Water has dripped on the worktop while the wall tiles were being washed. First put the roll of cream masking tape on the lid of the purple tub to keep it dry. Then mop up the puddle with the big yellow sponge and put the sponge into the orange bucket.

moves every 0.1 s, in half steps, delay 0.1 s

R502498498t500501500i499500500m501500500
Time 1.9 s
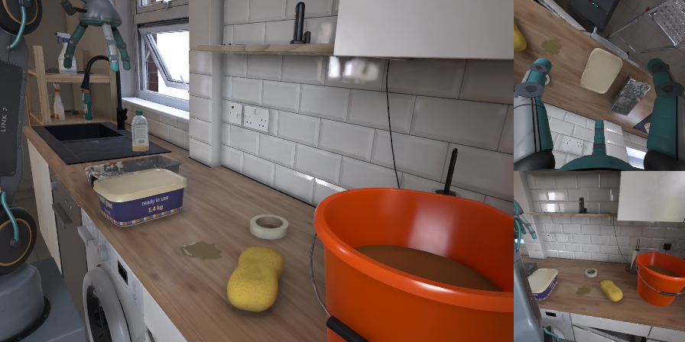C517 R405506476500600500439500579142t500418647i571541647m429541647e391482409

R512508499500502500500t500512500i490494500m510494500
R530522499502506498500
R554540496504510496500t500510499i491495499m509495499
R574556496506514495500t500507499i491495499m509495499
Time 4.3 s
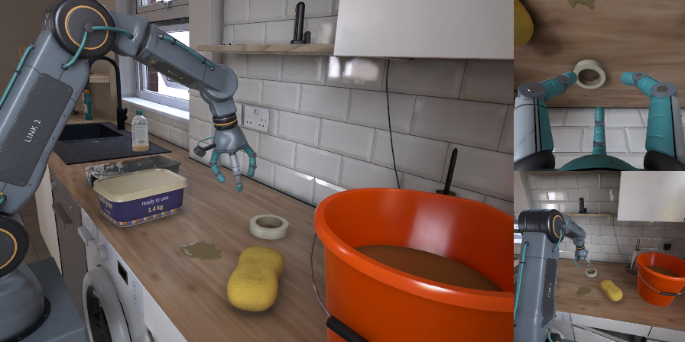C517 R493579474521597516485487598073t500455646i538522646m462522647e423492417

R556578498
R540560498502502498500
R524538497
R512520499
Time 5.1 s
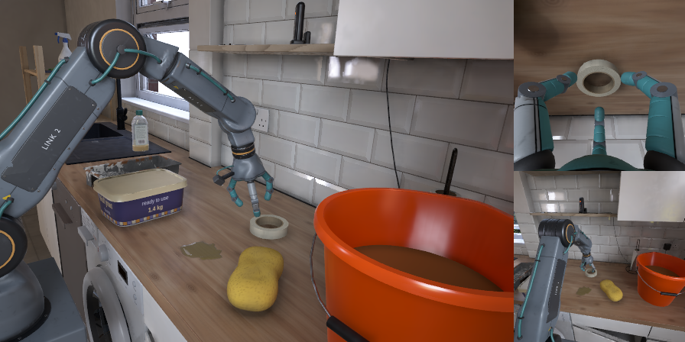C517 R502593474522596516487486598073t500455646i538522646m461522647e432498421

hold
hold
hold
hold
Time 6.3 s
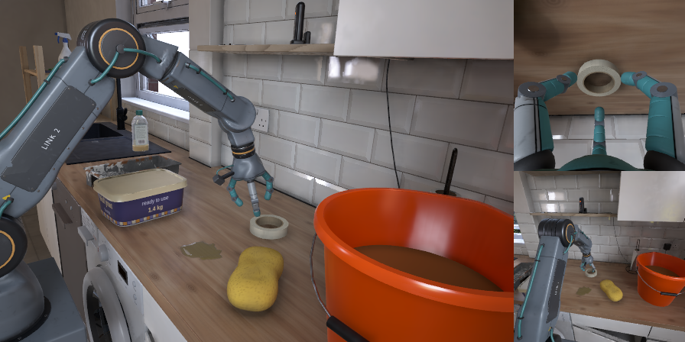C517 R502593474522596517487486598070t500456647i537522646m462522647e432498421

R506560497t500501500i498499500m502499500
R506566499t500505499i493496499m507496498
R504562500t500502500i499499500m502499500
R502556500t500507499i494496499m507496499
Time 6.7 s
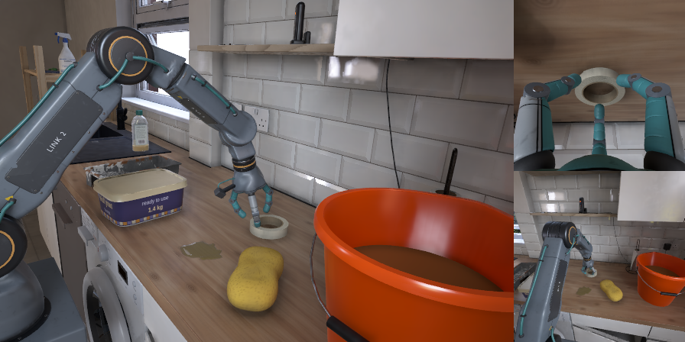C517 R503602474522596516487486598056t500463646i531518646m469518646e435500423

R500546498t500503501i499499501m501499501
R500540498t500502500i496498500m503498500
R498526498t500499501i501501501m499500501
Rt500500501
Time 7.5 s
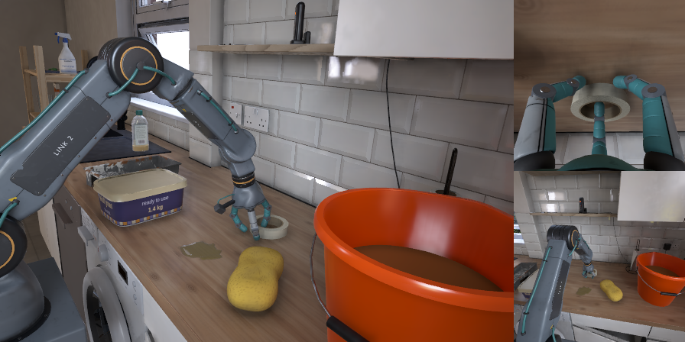C517 R503612473522596516487486598038t500473647i524514647m476514647e438504425

Rt500512500i489494500m511494500
Rt500505500i495497500m505497500
Rt500504500i495497500m501499499
Rt500502499i497498499m505497498
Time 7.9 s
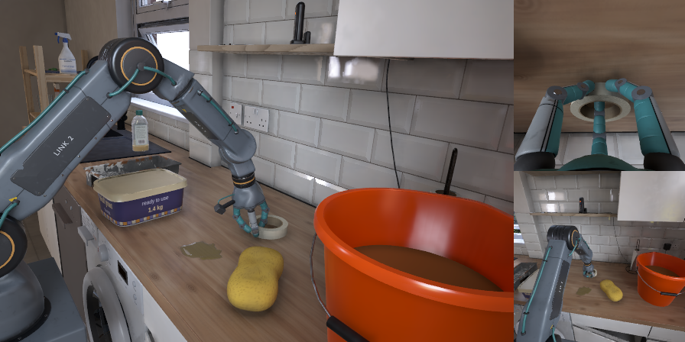C517 R503612474522596516487486598020t500483647i516509647m483510648e439504426

Rt500506497i493496496m510494495
Rt500509496i489494494m514491493
Rt500510495i489495494m514491492
Rt500509496i490498495
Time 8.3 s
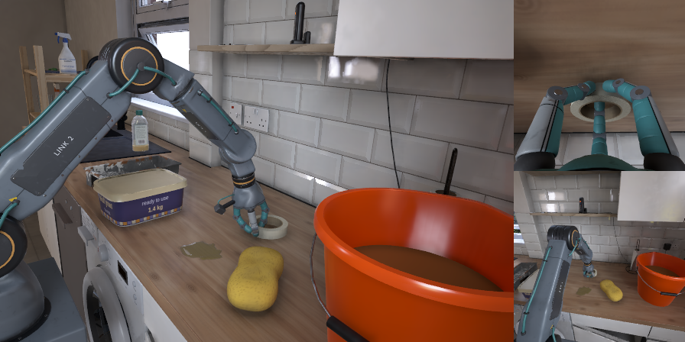C517 R503612474522596516487486598015t500485646i514505645m484510647e439504426

Rt500508496i491500496
Rm513490493
Ri491501497
hold
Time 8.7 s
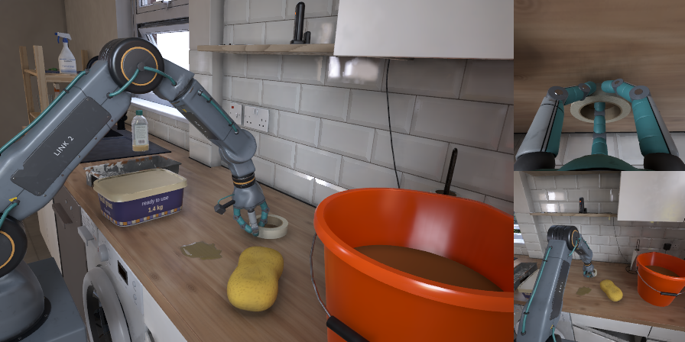C517 R503612474522596516487486598014t500486646i513505645m485510647e439504426

hold
R486480502500498500500
R472458503500494500500i491502497m513489492
R453432507500490500500
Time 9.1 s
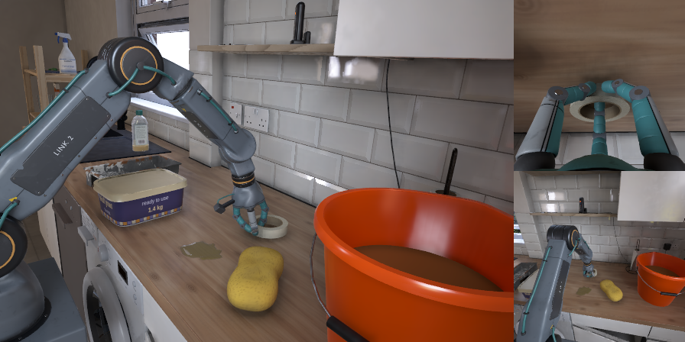C517 R502609474521596517486486598014t500486646i513505645m484510647e437503425

R441414511500488500500
R431402514500486500500
R425396514500484500500i492503498m514489492
R419400515498482500500
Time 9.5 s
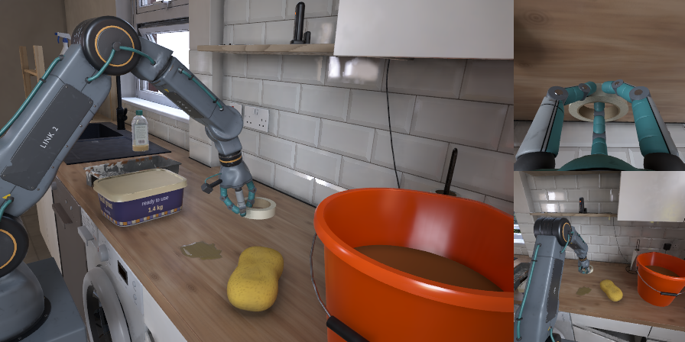C517 R492596476520596518479486597014t500486646i512506645m483509647e429497422

R413408516498482502500
R406420520498480502500
R396432522500478502500
R386450523500474502500
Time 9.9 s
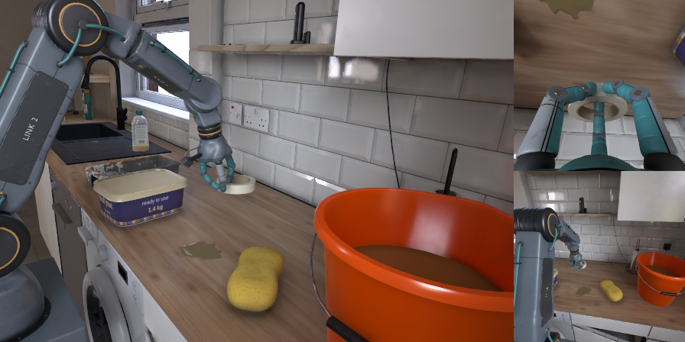C517 R477581479518597519468487594014t500486645i512507645m483509647e416489416

R380466523500474502500
R378484524500472502500
R378496526500472500500t499506497i493503498m515488491
R378504526502472500500
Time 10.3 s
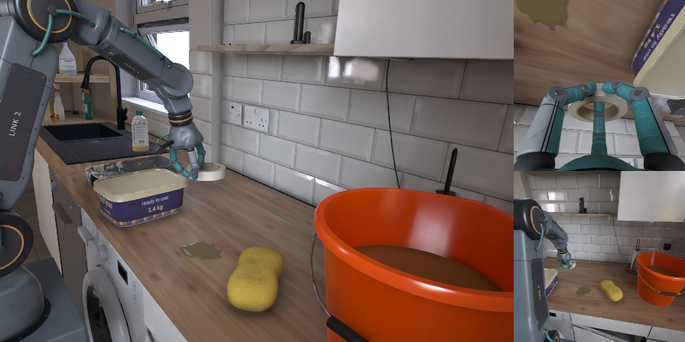C517 R453576484514597522452487587014t500486645i512507645m483509647e403484411

R376508526502474500500
R376508524502474502500
R376508524502474502500t499506497i494503498
R384508523502474502500
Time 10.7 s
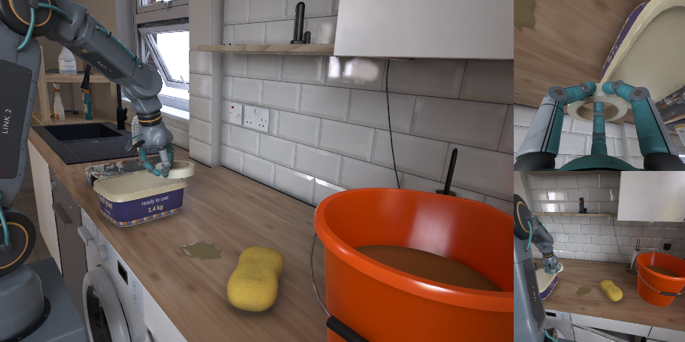C517 R432577489511596524439487578014t500486646i511507645m483509647e396482409

R392506522502476500500
R413504518502480500500
R435504511500484500500
R462502506
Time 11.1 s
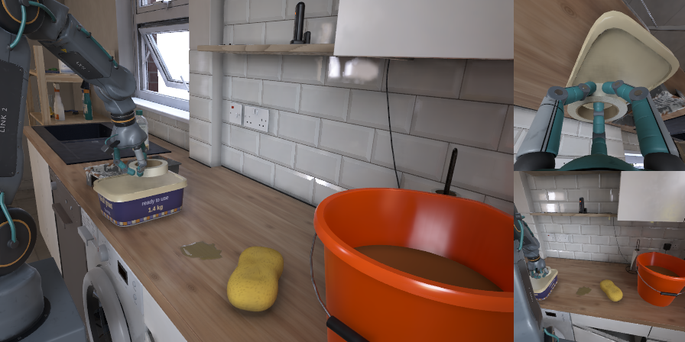C517 R416578492508596526430487570014t500486646i511507645m483509647e392482408

hold
hold
R502498498502500502500
hold
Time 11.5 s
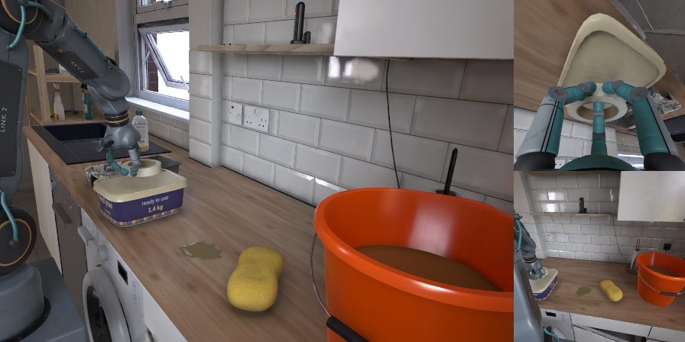C517 R413579492507596526428487568014t500486646i511507645m483509647e391482408

hold
hold
hold
Rt499506497i495503499m516489490
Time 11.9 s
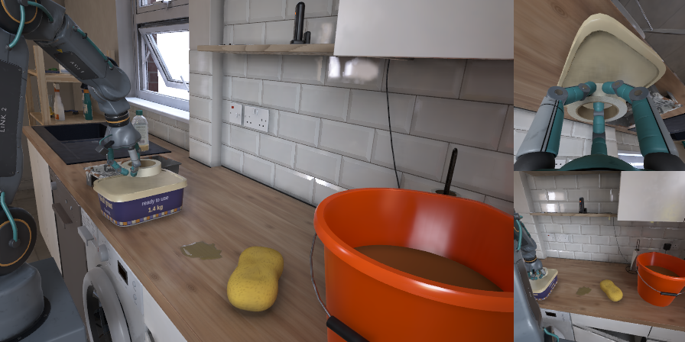C517 R413579492507596527428486568014t500486646i511507645m483509647e391482408

R502498500
hold
hold
R502508498
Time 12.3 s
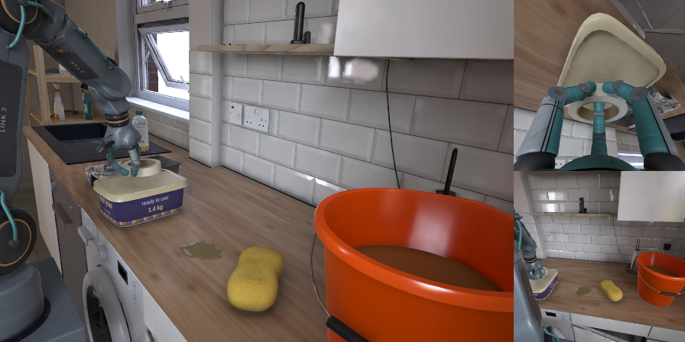C517 R413579493507596527428486568015t500486646i512507645m483509647e391482408

R502516498
R502524498
R502526498
R502524498
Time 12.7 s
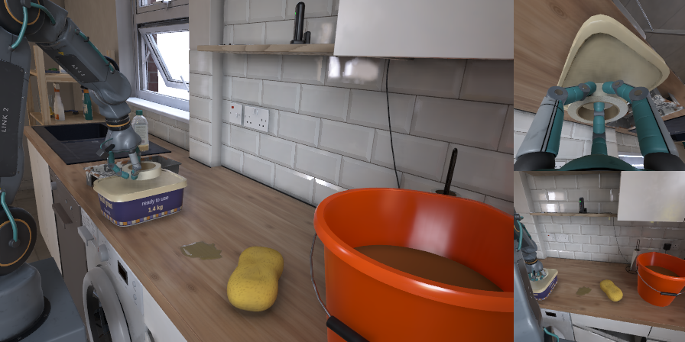C517 R413582492507596527428486568014t500486646i512507645m483509647e392482410

R500522500t499505498i496502499m512491493
R500514498t500502499i499501499m504497498
Rt500499500i501501500m499500500
Rt500497500i503502500m498501500
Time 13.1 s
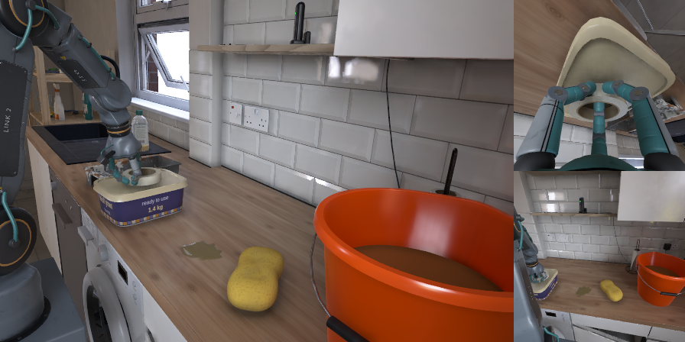C517 R413586492507596527428486568016t500485646i512507645m482510647e392482411

Rt500495500i505503501m496502500
R502498500t500487500i511506501m492505499
Rm494504499
Rt500493501m497502500
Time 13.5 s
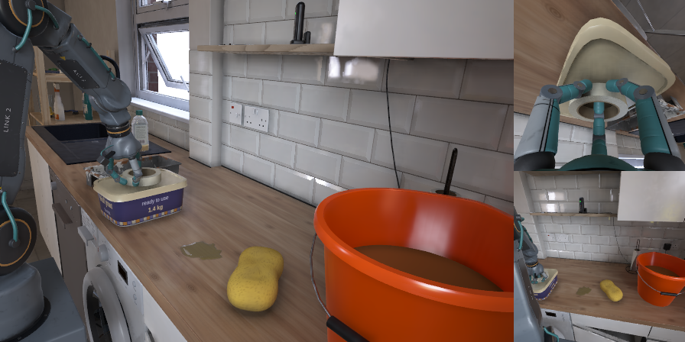C517 R413586492507596527428486568032t500476646i519511646m477513647e392482411

hold
Rm501500500
hold
hold
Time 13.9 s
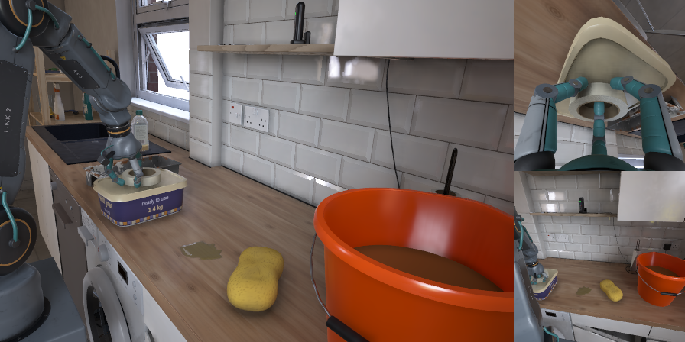C517 R413586493507596527428486568039t500472647i524514646m475514647e392482411

R500476496t500488500i511506501m490506500
R499450492t500476500i521512501m480512500
R504424483t500467500i529517500m471517500
R513416474498498500500t500464499i532519499m468519499
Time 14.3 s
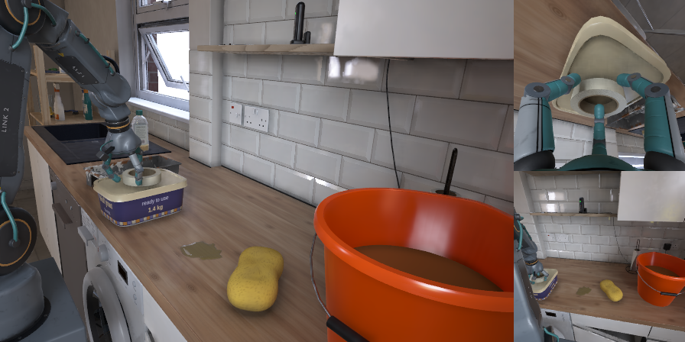C517 R413579491507596527428486568082t500449647i542524648m458524648e391481407

R536434458496494498500t500469499i529517499m471517499
R558460443494490499500t500480499
R580486427492488499500
R592500419490486499500
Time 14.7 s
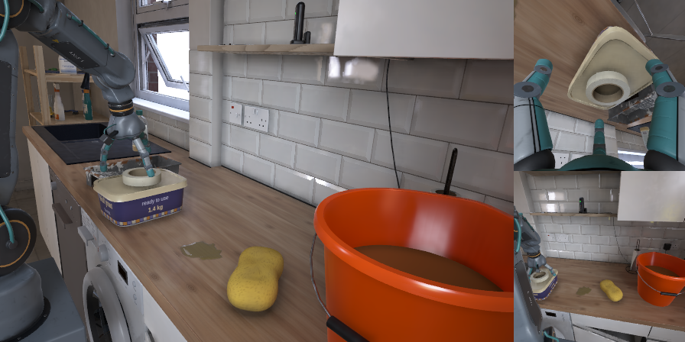C517 R421570483506597525425488565142t500417646i571541647m429541647e391480399

R599506415490486499500t500501500
R599508413490484497500t500501500
R601508412490484497500
R599510413488484497500
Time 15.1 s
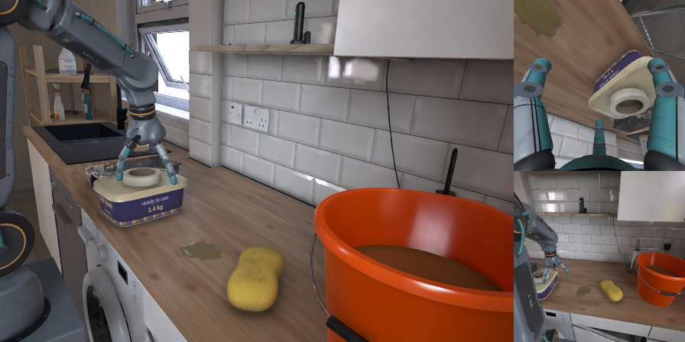C517 R438572468504598520419492558142t500418646i571541647m429541647e393480397

R599510413488486499500
R599510413488486499500
R601510412490486499500
R601510412490484497500
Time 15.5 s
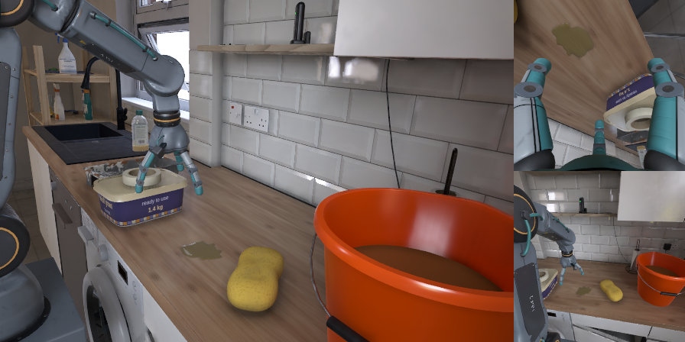C517 R455573453503599514414495551142t500418646i571541647m429541647e398480397

R599514413490484499500
R599516413490484499500
R599520413490486499500
R599524413490486499500
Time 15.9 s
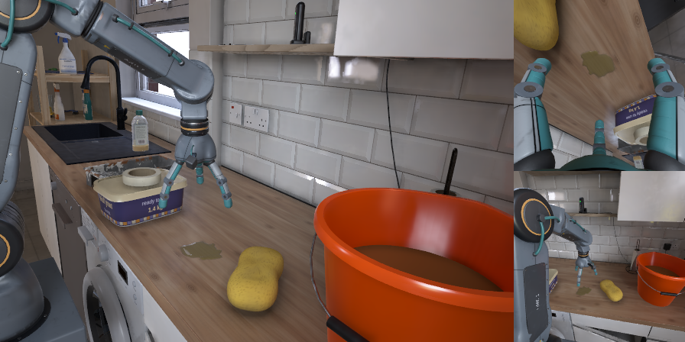C517 R472576438501600509410497543142t500418646i571541647m429541647e408482398

R595528415490486499500
R593532415488484501500
R590534420490486501500
R582534425490486501500
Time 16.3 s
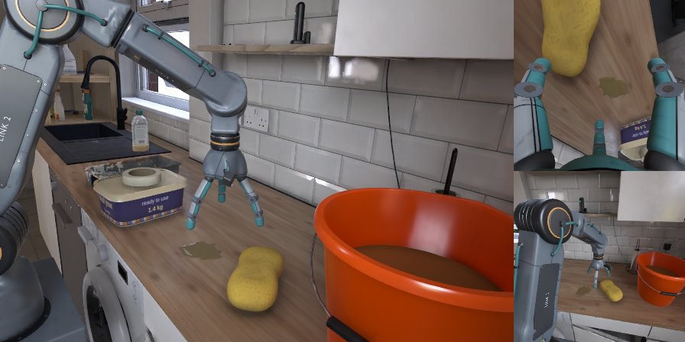C517 R489581423500600503406499534142t500418646i571541647m429541647e421486398

R566530438494490499500
R549522454494492499500
R527512473
hold
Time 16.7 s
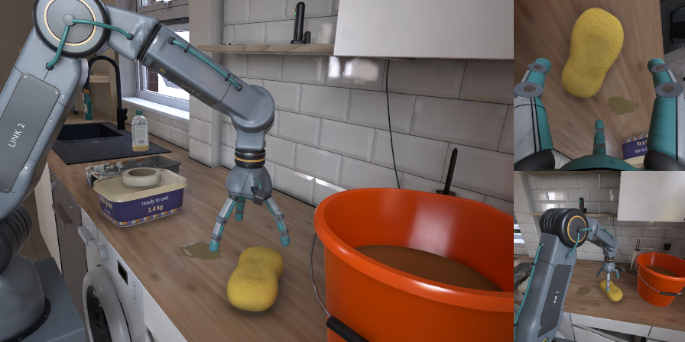C517 R499586414499600500404499529142t500418646i571541647m429541647e429490397

hold
hold
R500498500
R500502500
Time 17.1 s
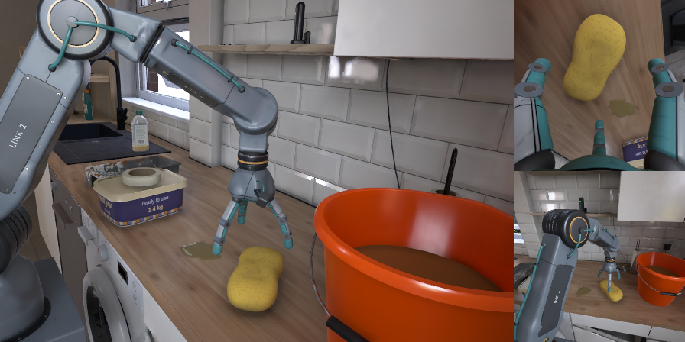C517 R499586414500600500404500529142t500418646i571541647m429541647e430490397

R500518500500496500500
R500540500500490500500
R502558500500488500500
R502568500500490500500
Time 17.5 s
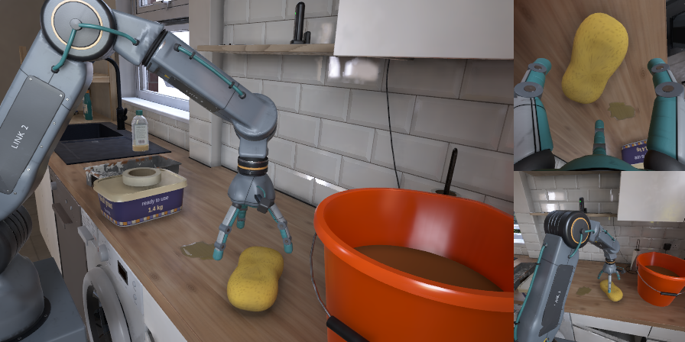C517 R499592414500600500403500525142t500418646i571541647m429541647e432491398

R500568500500492500500
R498566500
R498558500500496500500
R500548498
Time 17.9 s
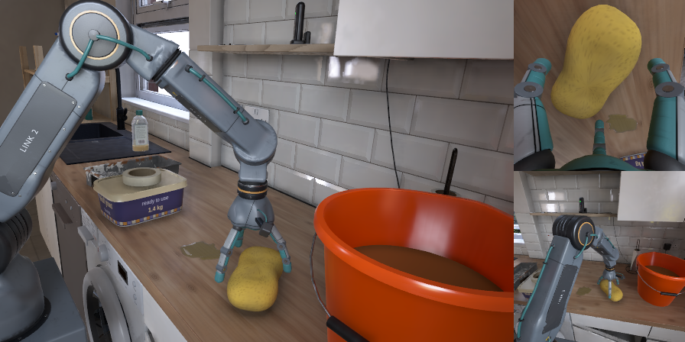C517 R499602414500600500402500522142t500418646i571541647m429541647e436494399

R500530498
hold
hold
Rt500506500i495497500m505497500
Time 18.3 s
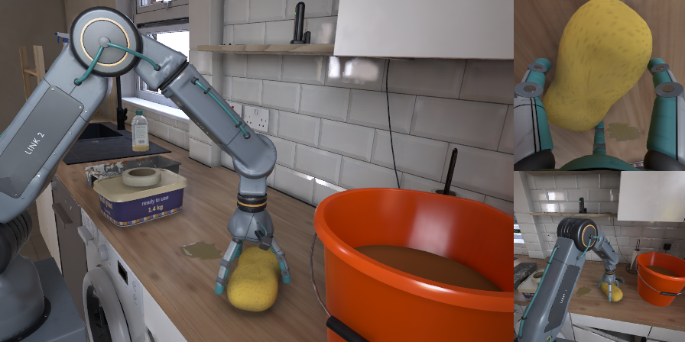C517 R499608414499600500402499521142t500418646i571541647m429541647e439496399

Rt500513500i490494500m511494500
Rt500512500i490494500m510494500
Rt500509500i491495500m509494500
Rt500506500i491495500m509494500
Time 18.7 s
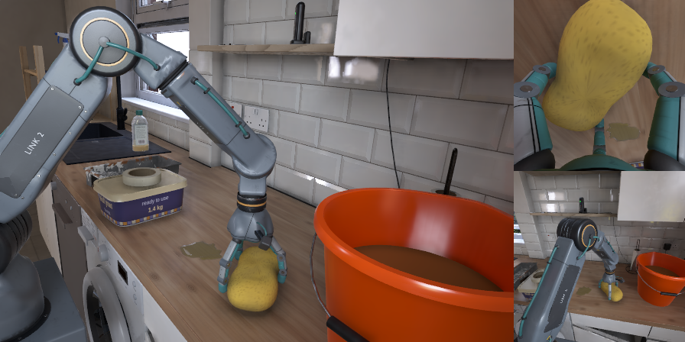C517 R499607414499600500402500521124t500430647i561535647m439535647e439496399

Rt500505500i497498500m504498500
Rt500506500i497498500m504498500
Rt500506500i496498500m504498500
Rt500502500i496498500m504497500
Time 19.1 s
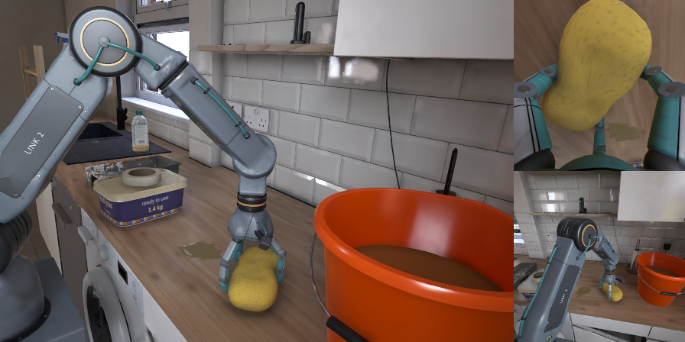C517 R499607414499600500402500521113t500436646i556533647m444533647e439496399

Rt500503500i496497500
hold
Rt500505501i493495501m508495501
Rt500511501i486491501m515491501
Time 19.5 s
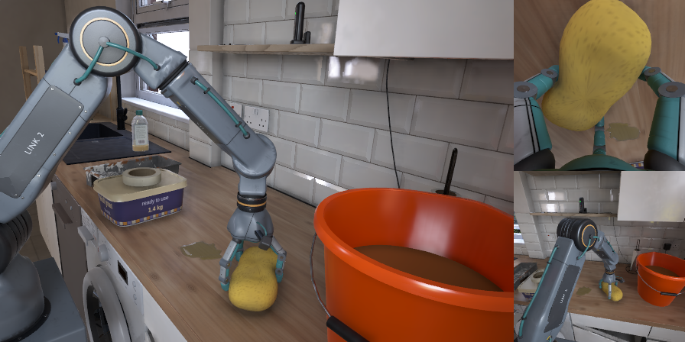C517 R499607414499600500402500521109t500436646i554532647m446532646e439496399

Rt500516501i480488500m521488500
Rt500515500i482489499m518489499
Ri488493498m512492498
Rt500509499i494495499m507495499
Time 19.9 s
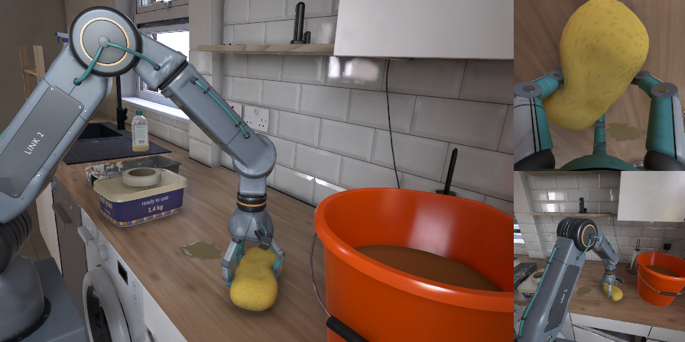C517 R499607414500600500402500521083t500445647i540525647m460524647e439496399

Ri496496499m504496499
Ri498497499m503497499
Rm502497500
Rt500505500i498497500m502497500
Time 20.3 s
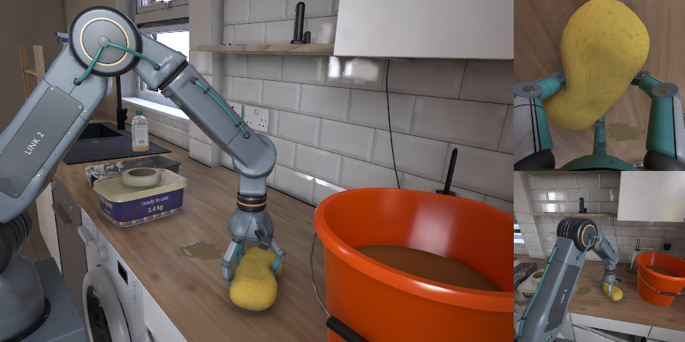C517 R499607414500600500402500521083t500447647i541525646m459525647e439496399

Ri499498500m502498500
R498498500t500504500m502498500
Ri499498500m502498500
Rt500504500m502498500
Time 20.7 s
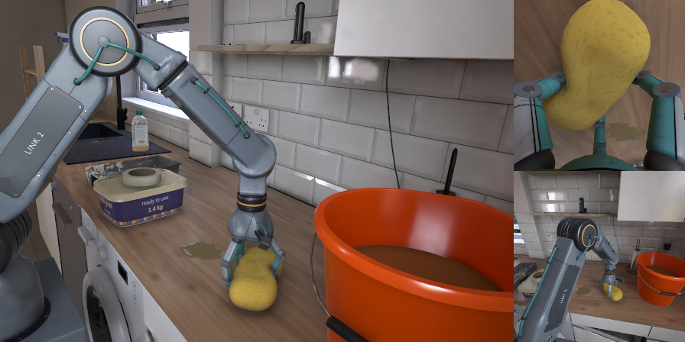C517 R499607414500600500402500521086t500447647i543526647m457526647e439496399

hold
R498500500m502497500
hold
Rt500503500i498498500
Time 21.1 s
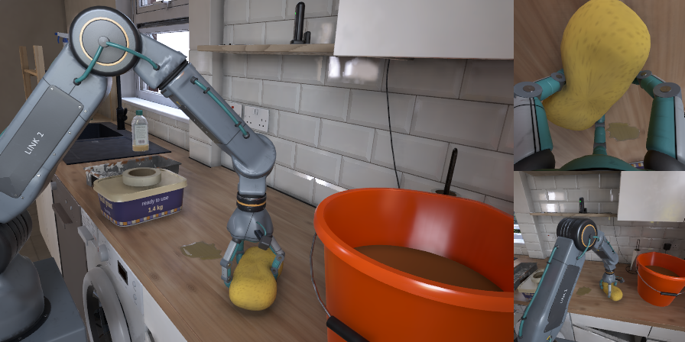C517 R499607414500600500402500521087t500446647i544526647m457526647e439496399

R497488506
R490472517500504500500
R478458537502512500500
R462454559502522500500
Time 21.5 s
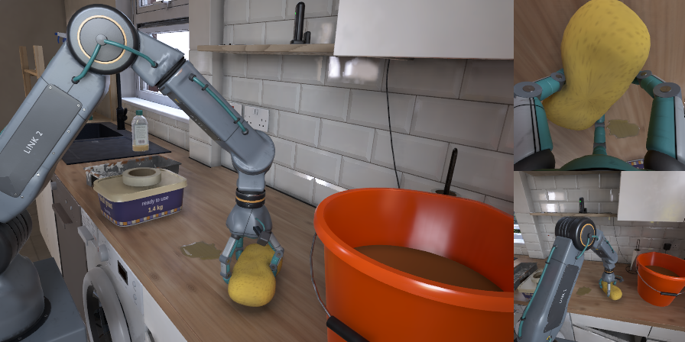C517 R498604416500600500403500523087t500446647i544527647m457526647e436494400

R448464580500530500500
R438482595500536500500
R437496602500536500500
R438504597500536500500
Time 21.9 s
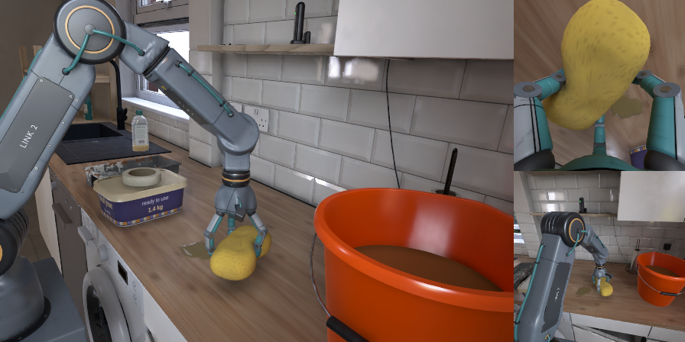C517 R489600429500600500408500540087t500446647i544527647m457526647e431492404

R447506584502530500500
R459504567502524500500
R473502543502516502500
hold
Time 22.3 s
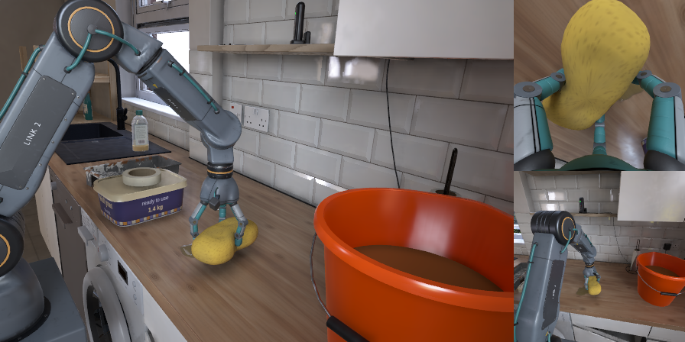C517 R480601444500600500417501556087t500446647i544527647m457526647e426491411

hold
R500498500
hold
hold
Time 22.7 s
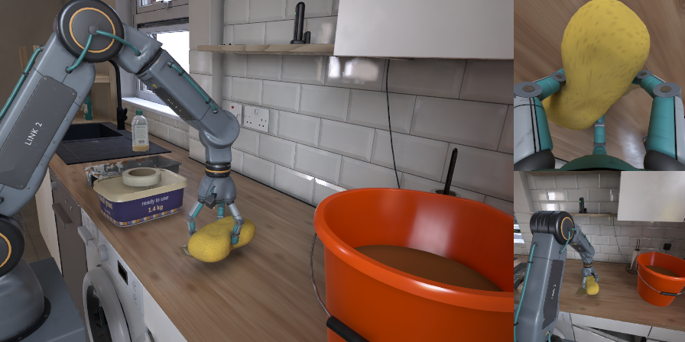C517 R479601445500600500418500557087t500446647i544527647m457526647e426491412

R498520500
R494538503
R487550508
R477542515
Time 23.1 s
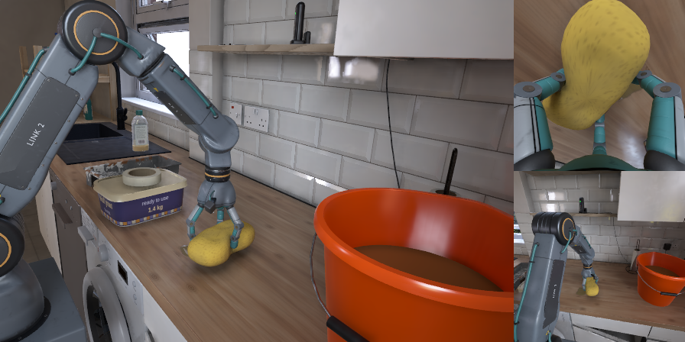C517 R479606446499600500418499557087t500446647i544527647m457526647e428493413

R464526524
R453512531
R446504536i499498500
R442502539m501499500
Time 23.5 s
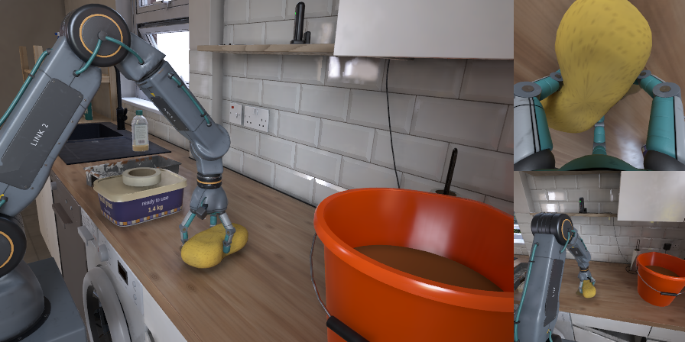C517 R473609450500600500418500557086t500445647i543526647m458525647e427493416

R440502541
R440502541
R442502539
R442500537
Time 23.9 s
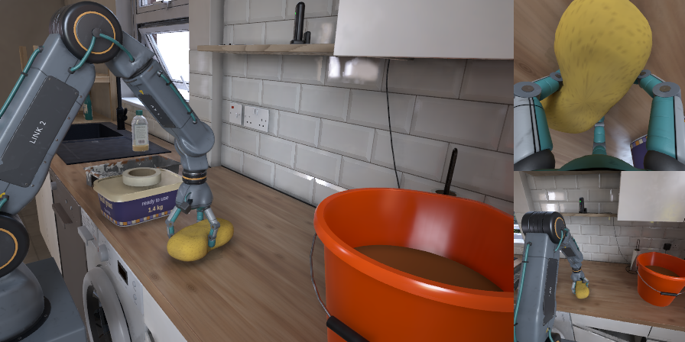C517 R462609457501600500418501557086t500445647i543525647m458525647e421492419

R443500530
R446500522
R462500498
R483500474
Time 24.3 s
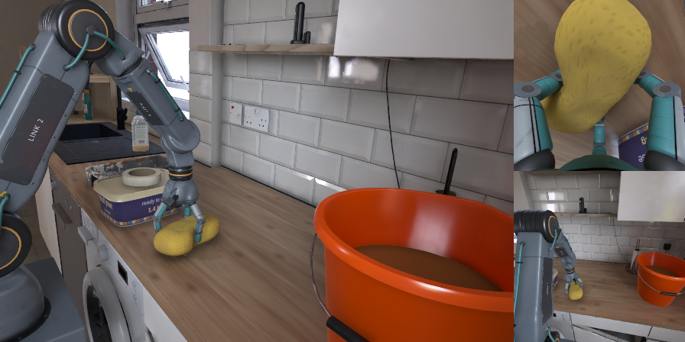C517 R453609461500600500418501557086t500445647i543525647m457525647e416490420

R514500458
R537500454
R551500456
R558500457
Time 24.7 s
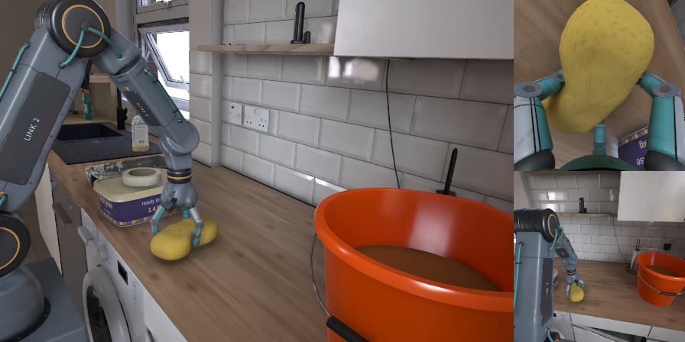C517 R456609456500600500418500557086t500447647i543526647m457526647e417490418

R558500457
R558500457
R558500457
R558500459
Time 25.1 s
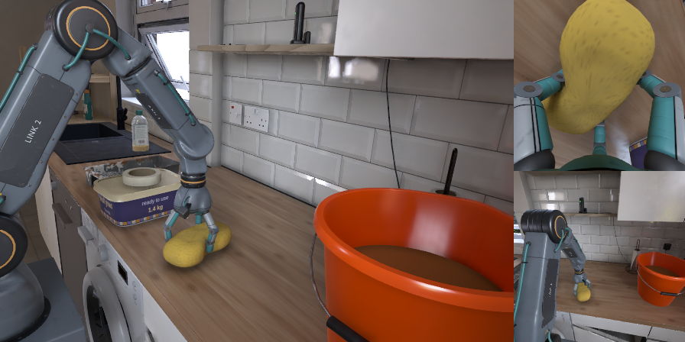C517 R466609449499600500418499557086t500447647i543526647m457526647e421490415

R558498457500502498500
R558492457498502496500
R557470455493502493500
R555444454489504489500
